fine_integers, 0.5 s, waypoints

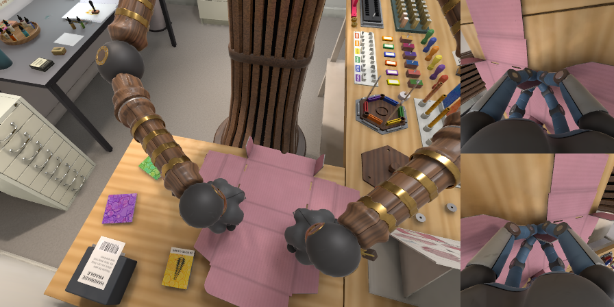R 645 3 50, -34 2 -94, -61 75 24, 1, tips 0 -10 177, 10 0 177, -1 10 177, -12 1 177. L 663 237 50, -34 3 -94, 71 66 -24, 1, tips 0 9 178, 10 0 177, -1 -12 177, -12 -1 177. Base. Camera 863 107 728, -50 -18 -85, -26 97 -5
64472,339,5018,9805,-26397,-2008,81,0,-1000,17739,1040,-50,17708,-103,1041,17718,-1177,68,17711,66254,23652,4958,-11565,-25554,1658,138,0,936,17760,1010,8,17727,-56,-1162,17712,-1153,-141,17722,0,0,0

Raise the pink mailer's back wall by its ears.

63712,-1278,6482,11980,-30251,775,0,0,1860,15507,-2963,248,14305,194,-3056,14126,2825,-122,14307,64540,22246,6371,-12809,-29903,-719,0,0,-2060,15465,-3073,-8,14144,229,2922,14221,2845,362,14322,6,9,-1
